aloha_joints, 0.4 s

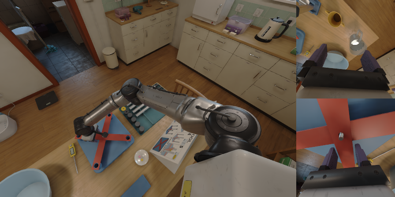R joints 69 23 -100 69 78 -66 30, 583 -146 81, 0 0 -100, -35 94 0, 50. L joints 66 75 -72 133 82 -90 58, 360 330 310, 0 0 -100, 0 100 0, 94. Torso joints 549. Base. Camera 188 -67 808, 22 -54 -81, -92 -38 0
[1.155, 1.307, -1.260, 2.329, 1.431, -1.577, 1.006, 1.00, 1.202, 0.400, -1.754, 1.196, 1.353, -1.151, 0.519, 0.53, 0.549, 0.000, 0.000, 0.000]

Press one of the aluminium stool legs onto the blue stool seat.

[1.155, 1.306, -1.260, 2.329, 1.431, -1.577, 1.007, 1.00, 1.246, 0.446, -1.737, 1.283, 1.361, -1.201, 0.537, 0.53, 0.549, 0.000, 0.000, 0.000]
